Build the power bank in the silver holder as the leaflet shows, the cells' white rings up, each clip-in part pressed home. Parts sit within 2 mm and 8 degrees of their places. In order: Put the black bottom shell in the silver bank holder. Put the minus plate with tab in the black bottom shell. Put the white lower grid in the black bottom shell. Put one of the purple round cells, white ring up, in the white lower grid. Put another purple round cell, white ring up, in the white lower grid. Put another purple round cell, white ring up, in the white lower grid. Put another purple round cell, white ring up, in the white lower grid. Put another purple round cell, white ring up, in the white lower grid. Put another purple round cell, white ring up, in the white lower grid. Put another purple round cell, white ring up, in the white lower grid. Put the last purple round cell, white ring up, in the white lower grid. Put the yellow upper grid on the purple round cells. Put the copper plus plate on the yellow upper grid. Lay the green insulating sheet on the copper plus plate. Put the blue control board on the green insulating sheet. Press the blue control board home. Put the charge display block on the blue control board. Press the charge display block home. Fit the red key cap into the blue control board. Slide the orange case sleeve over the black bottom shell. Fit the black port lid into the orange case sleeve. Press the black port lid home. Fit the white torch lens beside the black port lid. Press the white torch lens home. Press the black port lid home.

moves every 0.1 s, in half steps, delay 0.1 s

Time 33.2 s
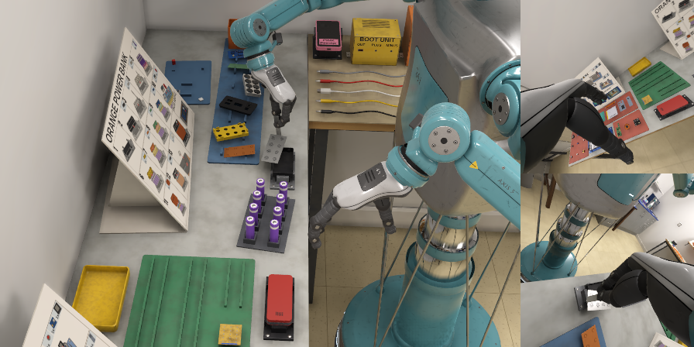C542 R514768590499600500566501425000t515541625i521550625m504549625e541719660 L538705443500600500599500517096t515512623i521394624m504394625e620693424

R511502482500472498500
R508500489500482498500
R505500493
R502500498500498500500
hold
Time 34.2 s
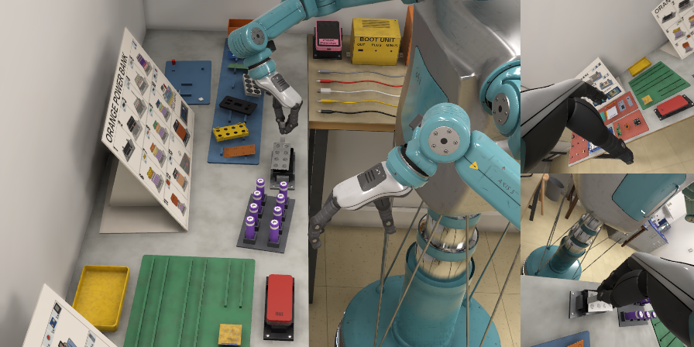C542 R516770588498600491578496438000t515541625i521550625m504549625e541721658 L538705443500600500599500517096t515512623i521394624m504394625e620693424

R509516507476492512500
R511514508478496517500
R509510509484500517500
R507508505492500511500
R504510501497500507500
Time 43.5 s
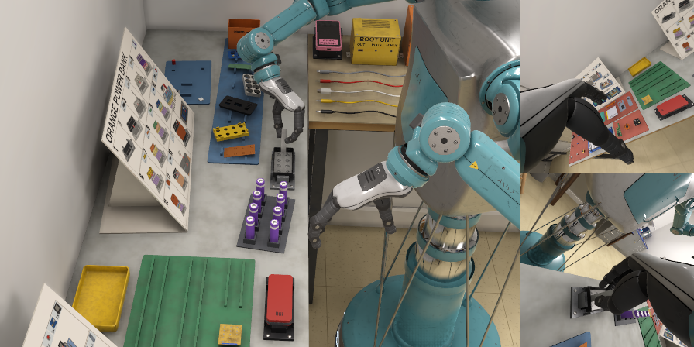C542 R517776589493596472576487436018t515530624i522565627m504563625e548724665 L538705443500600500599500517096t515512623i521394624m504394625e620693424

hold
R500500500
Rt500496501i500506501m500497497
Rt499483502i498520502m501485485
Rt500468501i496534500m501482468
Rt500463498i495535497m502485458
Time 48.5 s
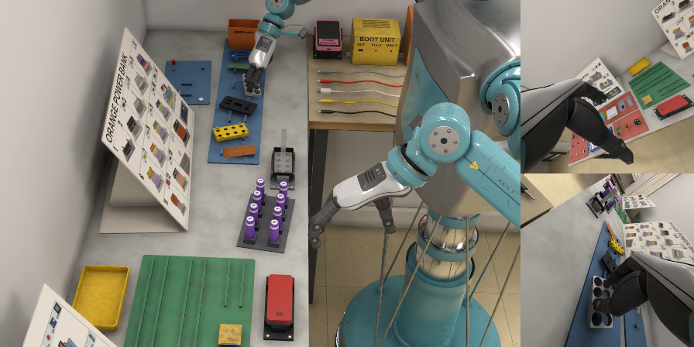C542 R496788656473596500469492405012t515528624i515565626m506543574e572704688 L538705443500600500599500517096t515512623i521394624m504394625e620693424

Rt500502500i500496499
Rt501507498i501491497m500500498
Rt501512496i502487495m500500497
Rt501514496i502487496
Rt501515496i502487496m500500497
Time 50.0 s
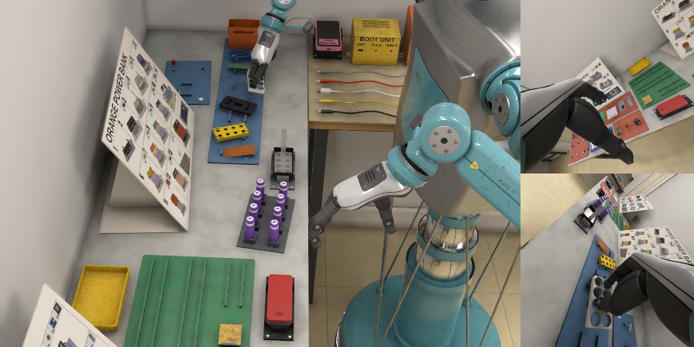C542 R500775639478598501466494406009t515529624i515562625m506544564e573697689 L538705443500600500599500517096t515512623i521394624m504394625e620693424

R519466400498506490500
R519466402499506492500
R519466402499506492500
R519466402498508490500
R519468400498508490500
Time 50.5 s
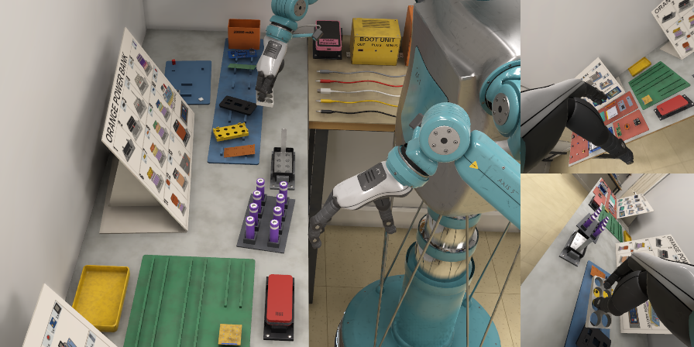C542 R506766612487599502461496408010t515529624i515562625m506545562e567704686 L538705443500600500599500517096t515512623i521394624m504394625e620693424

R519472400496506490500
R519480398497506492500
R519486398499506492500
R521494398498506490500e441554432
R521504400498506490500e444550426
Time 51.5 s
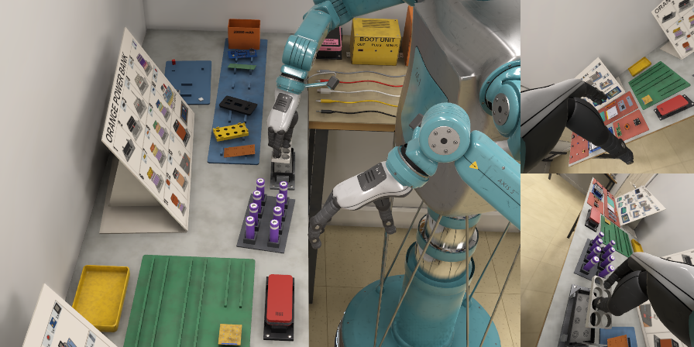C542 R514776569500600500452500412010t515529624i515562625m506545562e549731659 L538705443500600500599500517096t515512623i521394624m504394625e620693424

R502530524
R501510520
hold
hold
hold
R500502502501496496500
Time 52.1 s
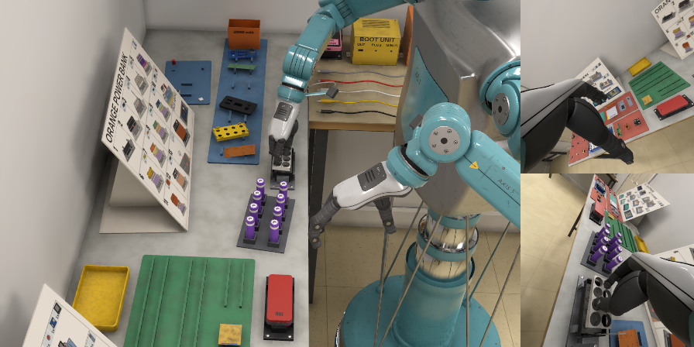C542 R515780573500600499453499412010t515529624i515562625m506545562e552731662 L538705443500600500599500517096t515512623i521394624m504394625e620693424

R503504504503492493500
R505504505498492502500
R507504505492496513500
R507504505490498516500
R505502503492500511500
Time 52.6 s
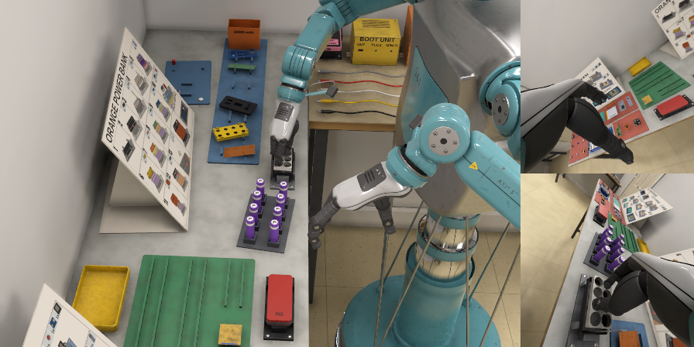C542 R516781574496600497457495410010t515529624i515562625m506545562e554731665 L538705443500600500599500517096t515512623i521394624m504394625e620693424

R500506502497500507500
R500512500
R500510502
R501504504
R500504500508500499500
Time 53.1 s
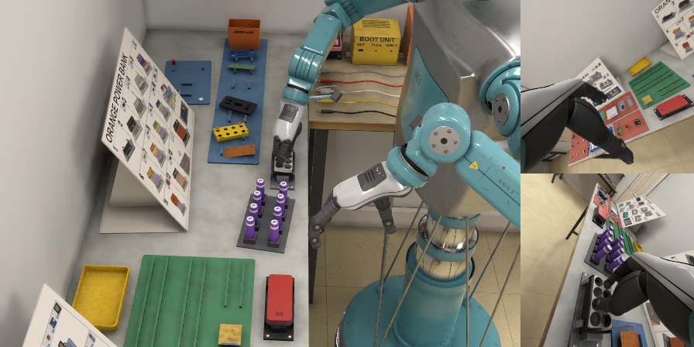C542 R516783574492600495457492410010t515529624i515562625m506545562e556731666 L538705443500600500599500517096t515512623i521394624m504394625e620693424

R499506496514500500500
R502504498
R502502500504500497500
R498502500502500486500
R494504501501500478500
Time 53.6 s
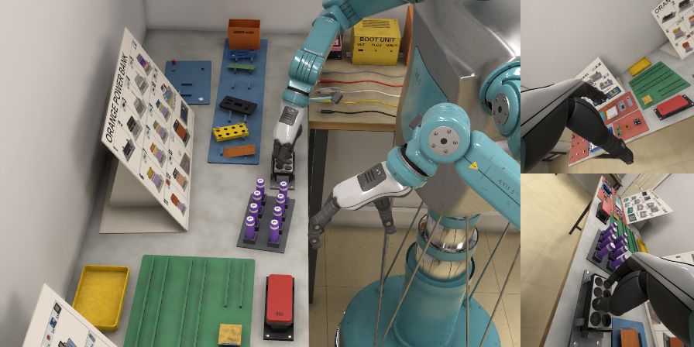C542 R516784574493600501457498410010t515529624i515563625m506545562e554732663 L538705443500600500599500517096t515512623i521394624m504394625e620693424

R496504499500500484500
R498504498
hold
hold
hold
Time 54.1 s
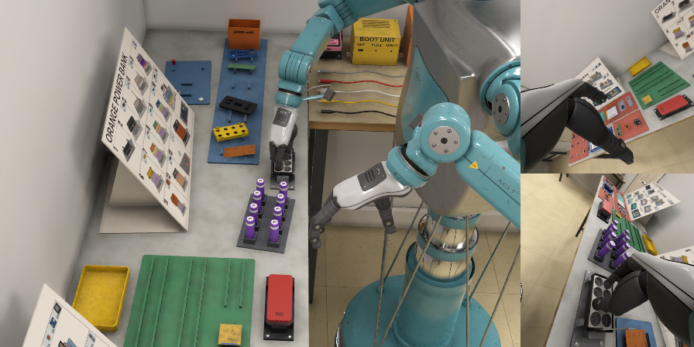C542 R515785574503600501457502410010t515529624i515563625m506545562e552731661 L538705443500600500599500517096t515512623i521394624m504394625e620693424

R500502500t501507498i501493498
Rt500501500i500499500
Rt500499500i500501500
Rt500499500i500502500
Rt500499500i500503500
R500500500t500498500i500504500
R500488500t500496500i500505500
R500476500i500505500
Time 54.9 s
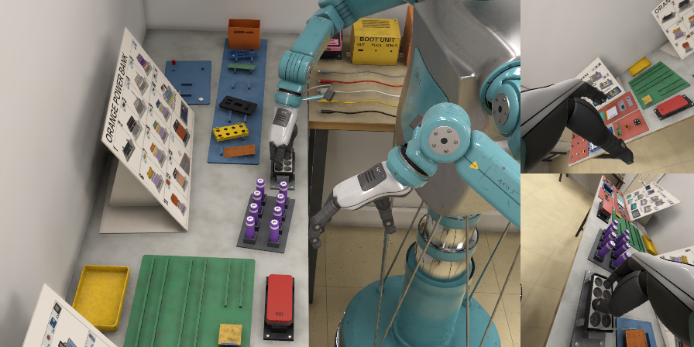C542 R516784574503600501457503410015t515526624i515566625m506545562e552731662 L538705443500600500599500517096t515512623i521394624m504394625e620693424

R498466498500504500500t500499500m500499502
R497464494500508500500i500501500m500499506
R492472485500520500500m500500507
R488484477500530500500m500501507
R486490474500534500500m500500506
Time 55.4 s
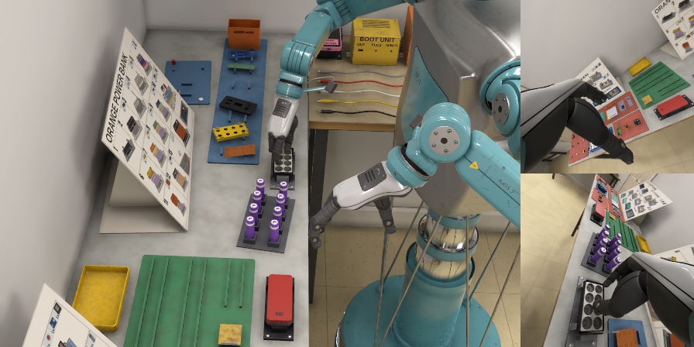C542 R514777572503600501448502414018t515524624i515570625m506544568e550732659 L538705443500600500599500517096t515512623i521394624m504394625e620693424

R486490472500536502500m500499504
R486488472498538502500m500499503
R486488472498538502500e490520459
R486488472500538502500
R486488472500538502500
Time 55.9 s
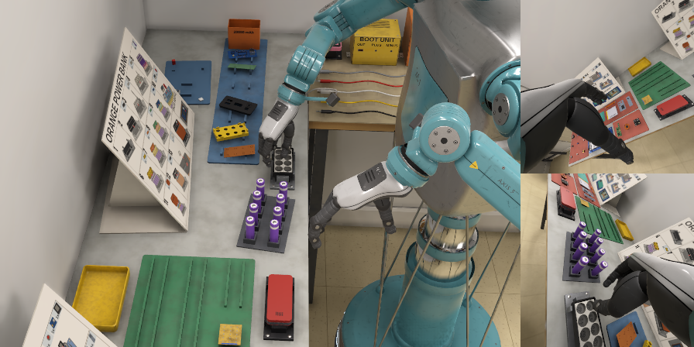C542 R510774564503600499423502437018t515524624i515570625m506543574e548738648 L538705443500600500599500517096t515512623i521394624m504394625e620693424

R486488472500538502500
R486490474502538502500
R486490474502536502500
R486492472500536502500
R486492472500538502500
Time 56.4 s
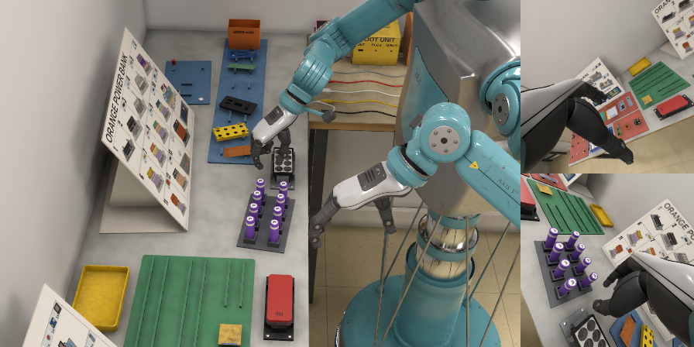C542 R507771557501600499406501467018t515524624i515570625m506543574e545743633 L538705443500600500599500517096t515512623i521394624m504394625e620693424

R486492472502538502500
R486492474502534502500
R488494476502530502500
R491498481500524502500
R494498487500516502500
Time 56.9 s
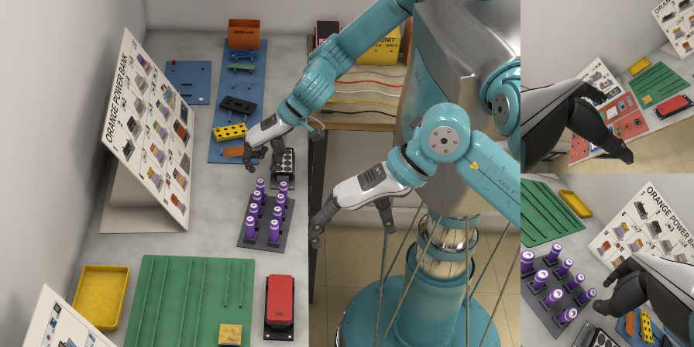C542 R503769550500600500400500498018t515524624i515570625m506543574e544744618 L538705443500600500599500517096t515512623i521394624m504394625e620693424

R497498494500508500500
R500500498
hold
hold
R500518500
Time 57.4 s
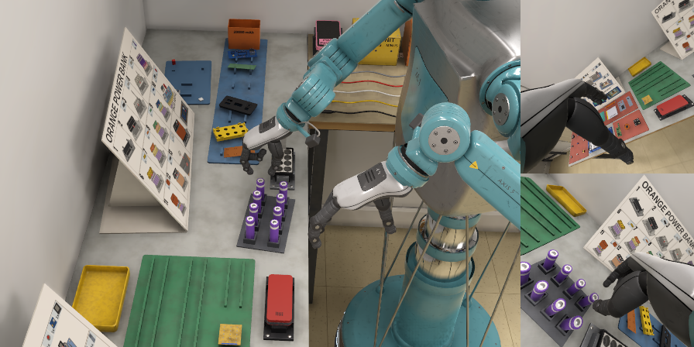C542 R502769549500600500400500503018t515524624i515570625m506543574e544744616 L538705443500600500599500517096t515512623i521394624m504394625e620693424

R500536500
R500538502e505506509
R500526500t500503500i500498500
R498514500t500505500i500496500
R500508500t500505500i500496500
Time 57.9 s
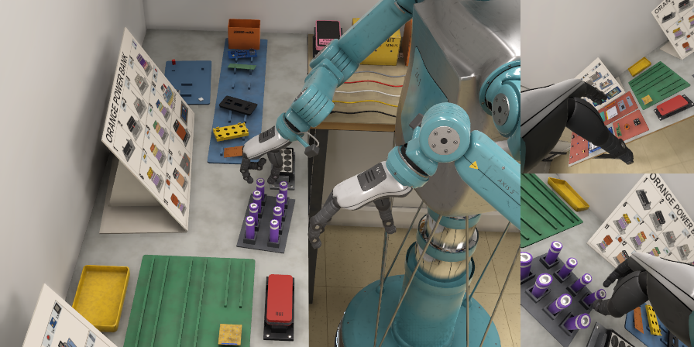C542 R502777549500600500400500503015t515526624i515568625m506543574e546745618 L538705443500600500599500517096t515512623i521394624m504394625e620693424

Rt500505500i500496500
Rt500504500i500495500
Rt500504500
Rt500504500i500495500
Rt500504500i500495500
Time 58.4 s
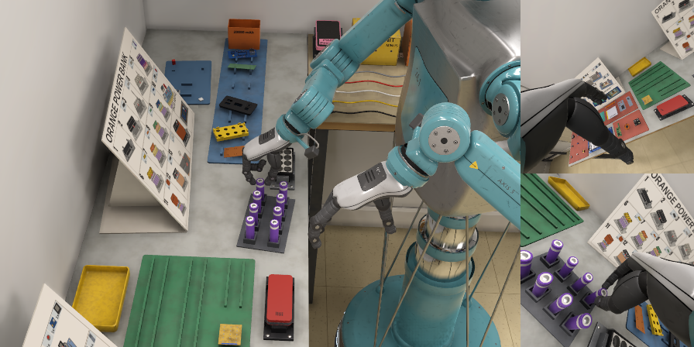C542 R502777549500600500400500503006t515532625i515563626m506543574e546745618 L538705443500600500599500517096t515512623i521394624m504394625e620693424

R500498500t500503499i500496499
R500488500t501509497i502491497m500500498
R500476500t501515494i502486494m500500497
R503468506t501516495i502486495
R506468515t501516495i502485495m500500497
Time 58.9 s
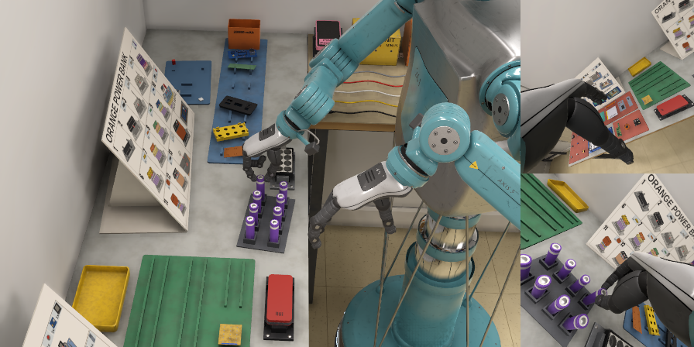C542 R503773550500600500400500503004t515533624i516561625m507543572e545745617 L538705443500600500599500517096t515512623i521394624m504394625e620693424

R517470542m500500497
R529474568m500500497
R540480587m500500497
R543484597e524500591
R541492595m500500497e531494594
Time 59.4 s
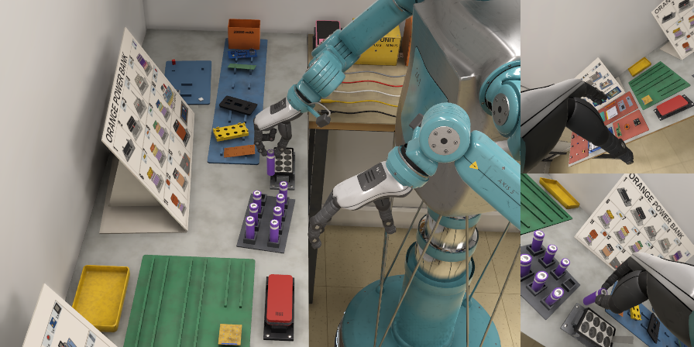C542 R510766568500600500400500503004t515533624i515561625m507544567e549745634 L538705443500600500599500517096t515512623i521394624m504394625e620693424

R534500588e534492588
R518508566m500500497e529490568
R501510544
R495506523
Rm500501498
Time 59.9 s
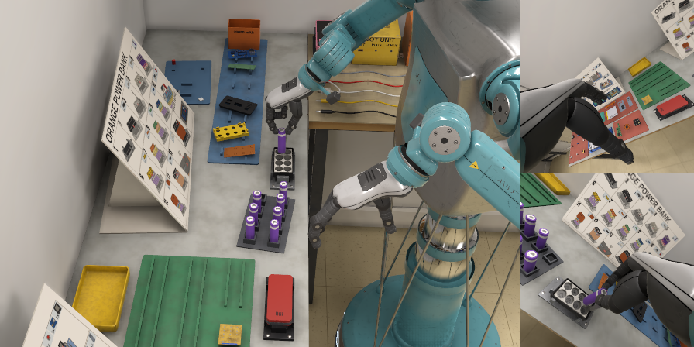C542 R514767583500600500400500503004t515533624i515561625m507544564e555743650 L538705443500600500599500517096t515512623i521394624m504394625e620693424

hold
hold
R496508503503500504500
R495516507503500506500
R497520505501500504500
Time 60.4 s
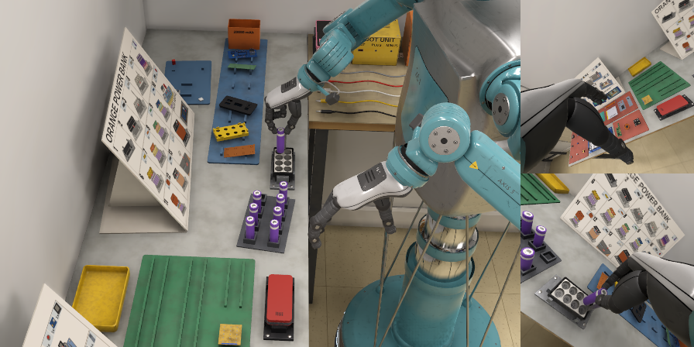C542 R514769584498600501400498503004t515533624i515561625m507545562e556743651 L538705443500600500599500517096t515512623i521394624m504394625e620693424

R500518502
R500512500
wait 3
R500502500t500508498i501492498
Rt501500500i500499500
Rt500499500i500501500
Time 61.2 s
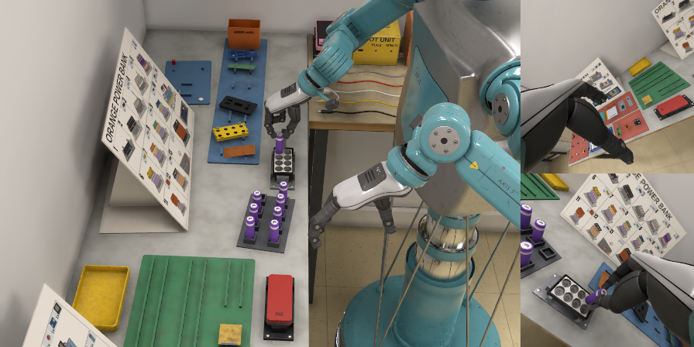C542 R513772584497600501400497503007t515532624i515562626m507545562e557743652 L538705443500600500599500517096t515512623i521394624m504394625e620693424

Rt500498500i500501500
Rt500498500i500502500
R500498500t500498500i500503500
R500488500t500496500i500505500m500499504
R500474498t500498500i500502500
R501466496500498500500t500495500i500504500m500499509
R500466490500492500500m500498505
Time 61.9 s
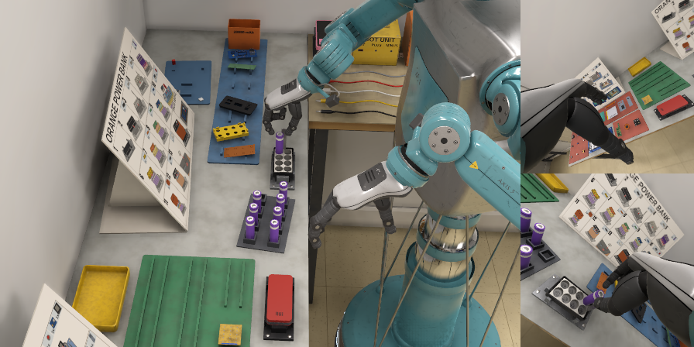C542 R514767584497600501400497502013t515528624i515567626m507543567e556743651 L538705443500600500599500517096t515512623i521394624m504394625e620693424

R501480478500480500500m499500506
R500496464500470500500
R501502455500464500500m500501503
R501504453500462498500
R501504453500460498500e481490495
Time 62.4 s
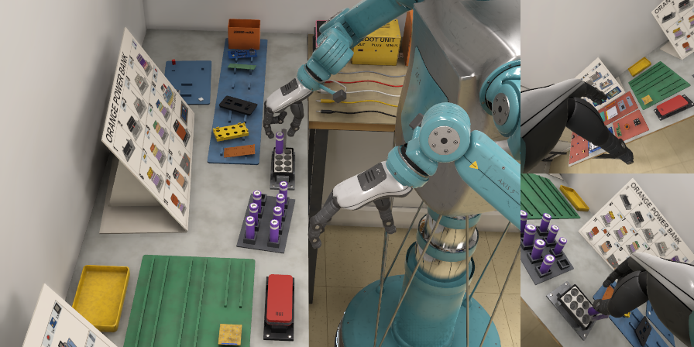C542 R514765574498600500403498476017t515525624i515569626m506543573e552742648 L538705443500600500599500517096t515512623i521394624m504394625e620693424

R503504453500460500500e481488495
R503502453500462500500
R503502453498462498500
R501504455498462498500
R501506455500462500500
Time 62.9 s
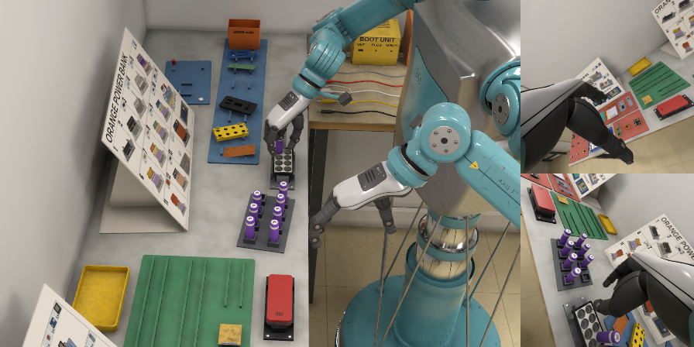C542 R514766562499600500418499443017t515524624i515569626m507543574e547739645 L538705443500600500599500517096t515512623i521394624m504394625e620693424

R501506453500462500500
R501508453500462498500
R503510455500462498500
R502510459498466500500
R501508469498474500500
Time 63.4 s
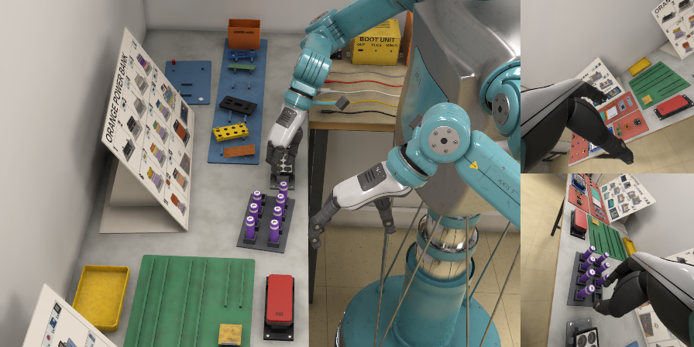C542 R515769550499600500441499419017t515524624i515569626m507543574e542737640 L538705443500600500599500517096t515512623i521394624m504394625e620693424

R501506480500482500500
R500504490
hold
hold
hold
R500516500
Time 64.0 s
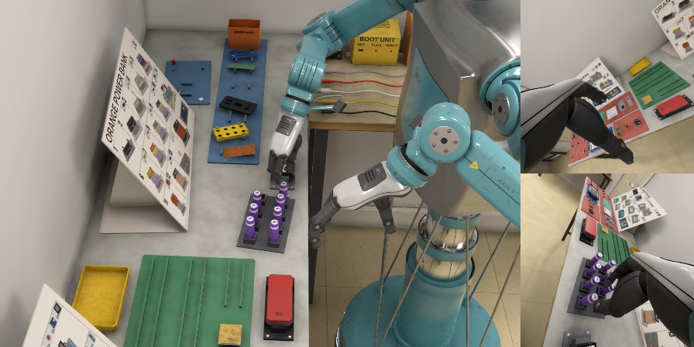C542 R515769547499600500448499415017t515524624i515569626m507543574e541737638 L538705443500600500599500517096t515512623i521394624m504394625e620693424

R502534500
R502536502
R500526502t500503500i500496500
R500516500t500505500i500494500
R500508500i500494500
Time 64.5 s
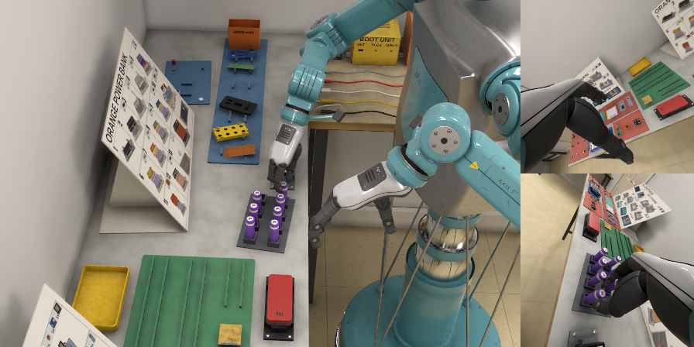C542 R515776547499600500448499415013t515527624i515567626m507543574e544739638 L538705443500600500599500517096t515512623i521394624m504394625e620693424

Rt500504500i500494500
Rt500504500i500494500
Rt500504500i500493500
Rt500499500i500497499
Rt500505498i501493497
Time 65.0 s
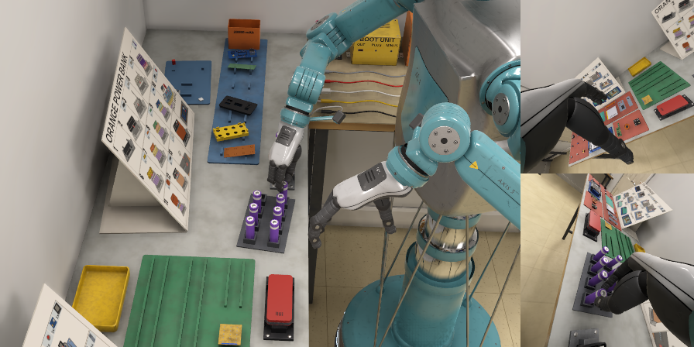C542 R515777547499600499448499415007t515530625i515560626m507543574e544739638 L538705443500600500599500517096t515512623i521394624m504394625e620693424

R500498500t501512496i502488495m500500497
R500488500t502517495i503485495
R500476500m500500497
R501470506m500500497
R502470516m500500497
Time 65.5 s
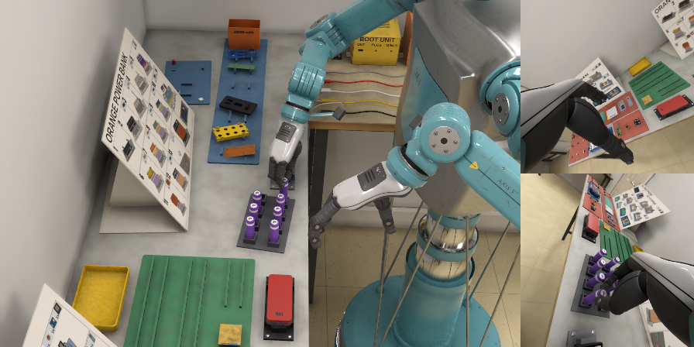C542 R515773547499600499448499415005t515531624i517559626m507543571e543739638 L538705443500600500599500517096t515512623i521394624m504394625e620693424

R507470543m500500497
R511472573500500498500
R515478595m500500497
R516484601e534458600
R515494599502498498500
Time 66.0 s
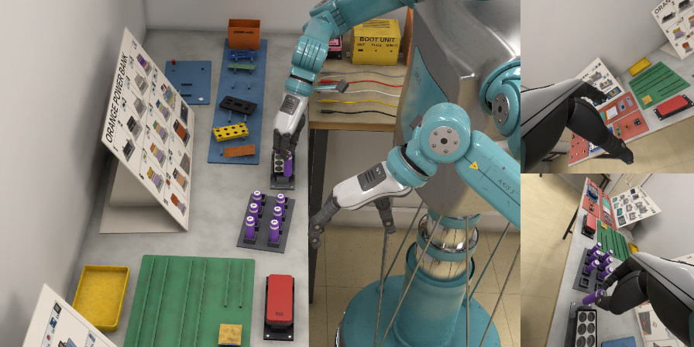C542 R518766567499600499448499415005t515531624i517559626m507544566e548731658 L538705443500600500599500517096t515512623i521394624m504394625e620693424

R512500591m500500497
R504506568
R497510545
R493506521m500501499
R497502507
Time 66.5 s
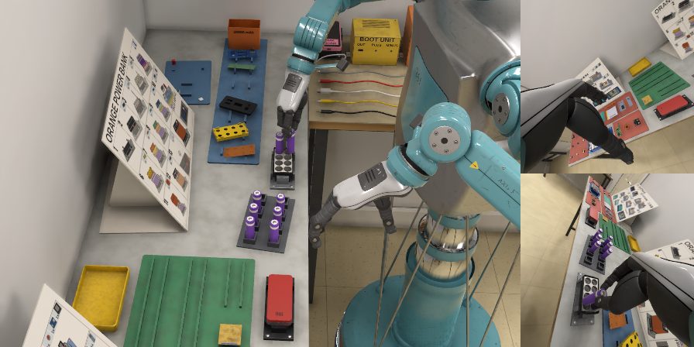C542 R519767583500600500449500414005t515531624i517559626m507544563e556723672 L538705443500600500599500517096t515512623i521394624m504394625e620693424

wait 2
R500500500
Rt503515495
R496506503501500504500
R495514507501500506500
R497520505
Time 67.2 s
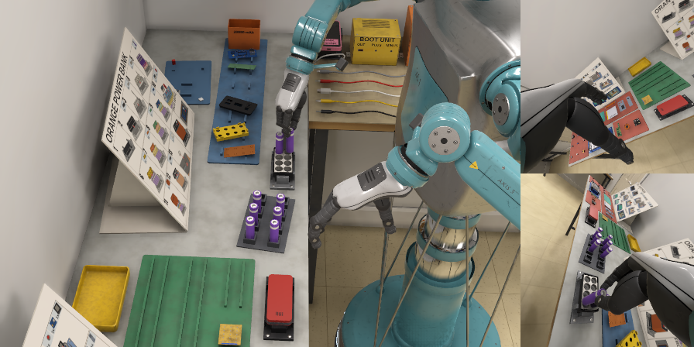C542 R519768583499600500449499414005t516532624i517559626m507544563e557723672 L538705443500600500599500517096t515512623i521394624m504394625e620693424

R498520502500500502500
R500514500
hold
hold
hold
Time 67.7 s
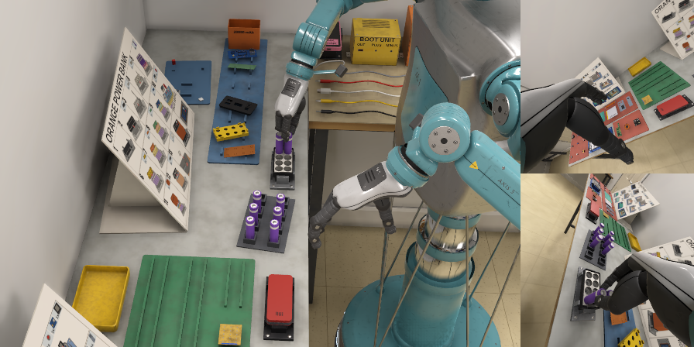C542 R518772584497600500449499414005t516532624i517559626m507544563e557724672 L538705443500600500599500517096t515512623i521394624m504394625e620693424

Rt501507498i500492497
R500502500t499500500i500499500
Rt500499500i500501500
Rt500499500i500502500
Rt500498500i500502500
R500498500t500498500i500503500
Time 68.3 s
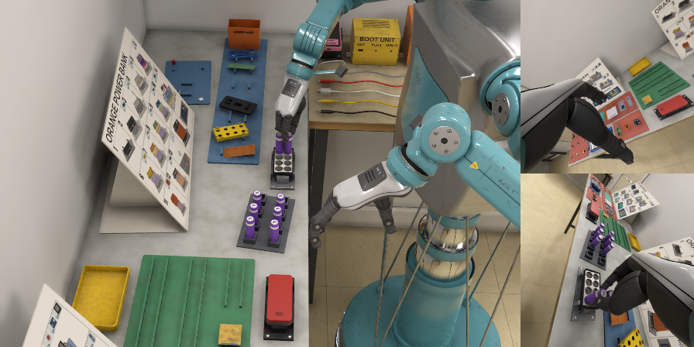C542 R518772584497600500449499414008t516530624i517561626m507545563e557724672 L538705443500600500599500517096t515512623i521394624m504394625e620693424

R500486500t500495500i500507500m500500503
R500474498t500498500i499504499m500499505
R497466494500504500500t500495500i499506499m500498507
R494468489500510500500t500498500i499503500m499499507
R489480471500520500500m499500506
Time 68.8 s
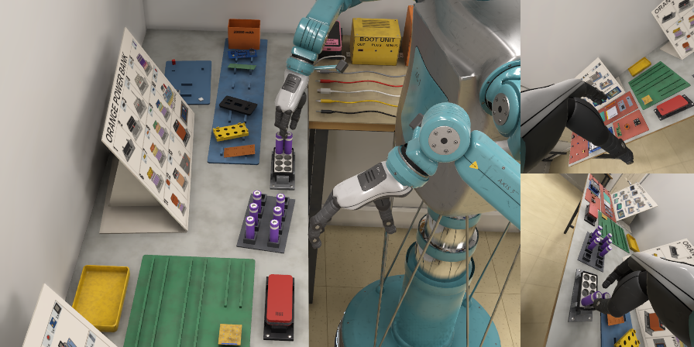C542 R518766583497600500447499415015t515525624i516568625m507543569e555723671 L538705443500600500599500517096t515512623i521394624m504394625e620693424

R483494454500530500500m500501504
R477500445500536498500
R477500443500538500500
R477500445500540500500m500500501
R477500445500538500500
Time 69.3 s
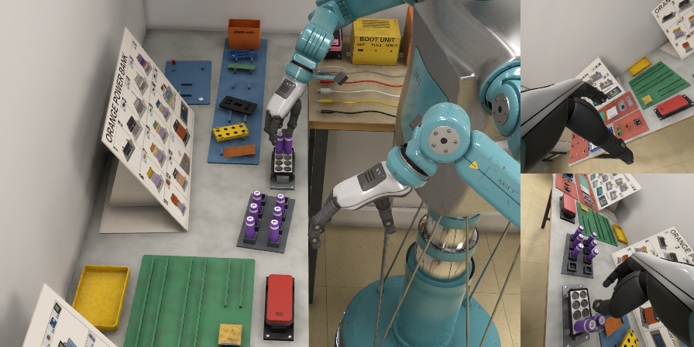C542 R513765570499600501425499434018t515524624i515569626m507544573e548735653 L538705443500600500599500517096t515512623i521394624m504394625e620693424

R477502445500538500500
R479502443498538500500
R479502443498538500500
R479506445500538500500
R477508445500538500500e487506415
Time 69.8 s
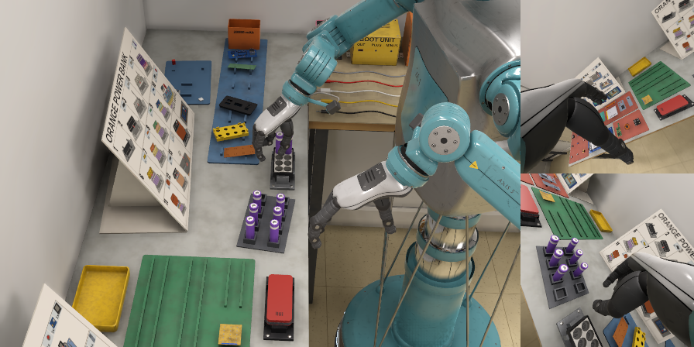C542 R507765555500600500406500465018t515524624i515569626m507543574e543741630 L538705443500600500599500517096t515512623i521394624m504394625e620693424

R477510445500538502500
R478512447500536502500
R480512450498532500500
R486510462498524500500
R492508475500516502500
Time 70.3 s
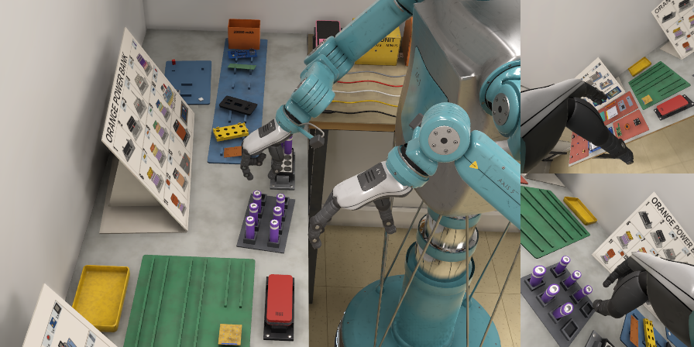C542 R501768542500600500400500496018t515524624i515569626m507543574e542741610 L538705443500600500599500517096t515512623i521394624m504394625e620693424

R496506488500508502500
hold
hold
hold
R500518502500500498500
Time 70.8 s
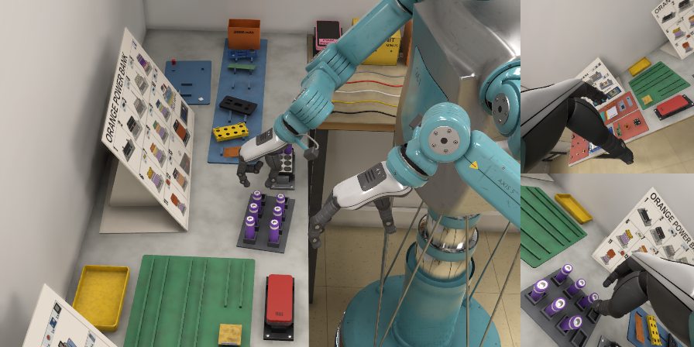C542 R501769539500600500400500502018t515524624i515569626m507543574e543741608 L538705443500600500599500517096t515512623i521394624m504394625e620693424

R498534502
R498536500
R500526500t500502500i500496499
R500516500t500504500i500494499
R500508500i500495500
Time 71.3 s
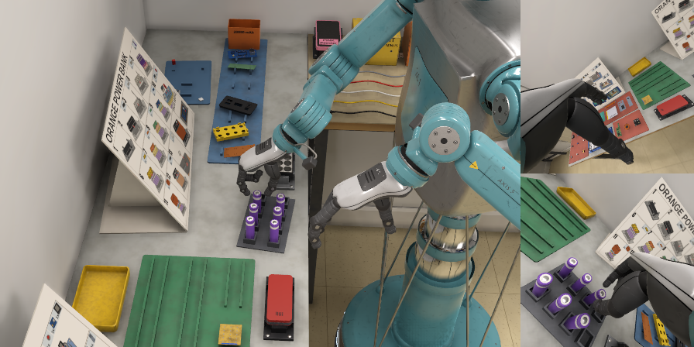C542 R501776540500600500400500502015t515525624i515566625m507543574e545743608 L538705443500600500599500517096t515512623i521394624m504394625e620693424

Rt500504500i500497500
Rt500503500i500497500
R500500500t500503500i500495500
Rt500504500
Ri500496500
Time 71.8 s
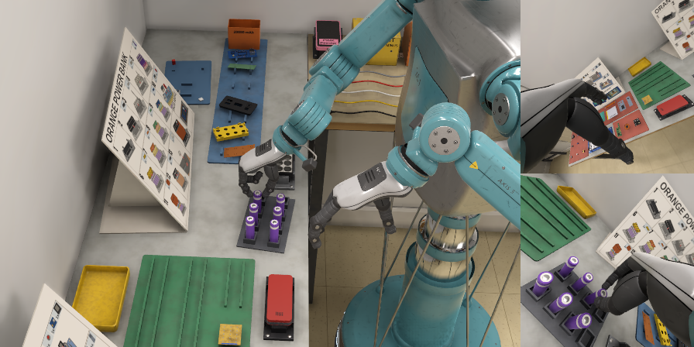C542 R501777539500600500400500502007t516530624i515561626m507543574e545743608 L538705443500600500599500517096t515512623i521394624m504394625e620693424

R500498500t500501499i500498499
R500488500t500506498i501492497m500500498
R500478502t501513496i502487495m500500497
R500472502t501515496i502486495
R503470508m500500497e489490508
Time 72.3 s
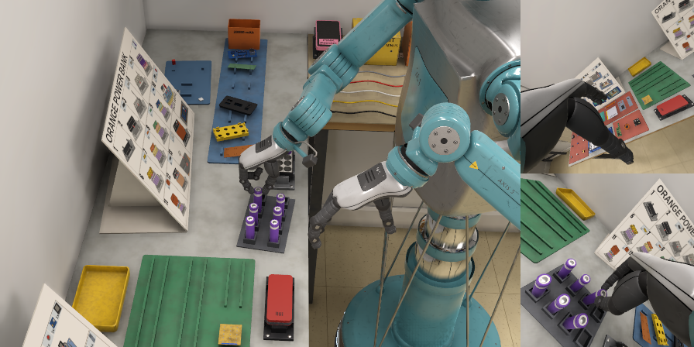C542 R501773540500600500400500502005t516531624i516559625m507544572e544743608 L538705443500600500599500517096t515512623i521394624m504394625e620693424

R513474530m500500497
R523478555m500500497
R532482576m500500497
R535480586
R538484591m500500497
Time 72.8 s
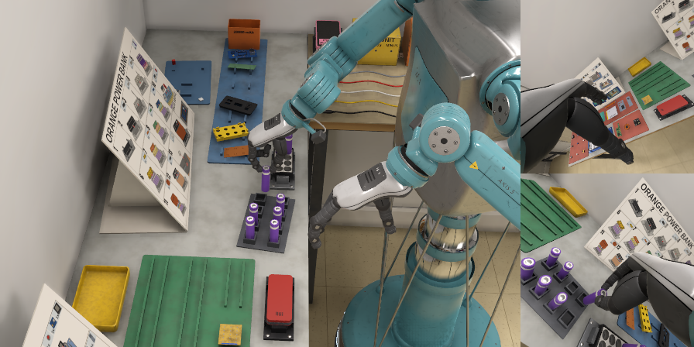C542 R507767555500600499400500502005t516532624i516559625m507544568e545744622 L538705443500600500599500517096t515512623i521394624m504394625e620693424

R538490591e521504586
R533498586m500500497e523500585
R528506577e526496577
R513510559
R500508538m500501498
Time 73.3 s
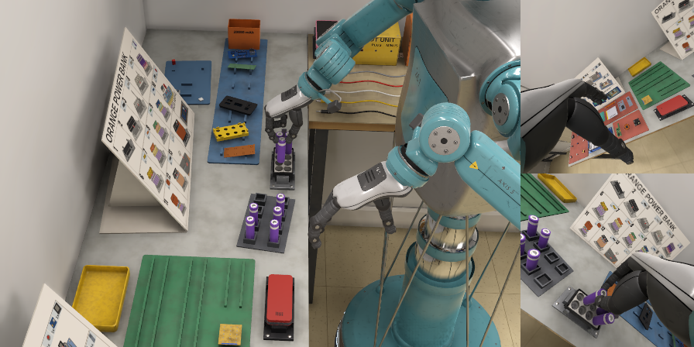C542 R514767576500600500400500502005t516532624i516559625m507544564e552744643 L538705443500600500599500517096t515512623i521394624m504394625e620693424

R495506519
hold
hold
hold
R496508503502500498500
R493516507501500496500
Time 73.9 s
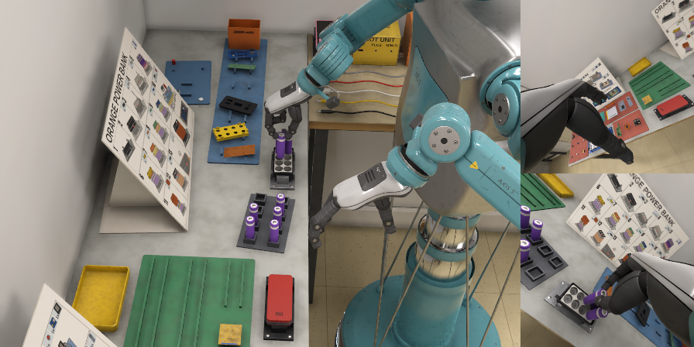C542 R514768578501600500400501502005t516532624i516559625m507545563e553744645 L538705443500600500599500517096t515512623i521394624m504394625e620693424

R493520507
R498518502
R502512500
hold
hold
